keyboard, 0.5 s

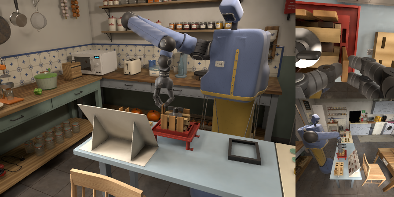R 83 473 1243, -3 100 2, -91 -3 42, 3, tips 0 -13 176, 15 13 178, -15 13 177. Base. Camera 1520, -1 33 94, 100 3 0

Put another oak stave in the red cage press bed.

> f25 w1 x3
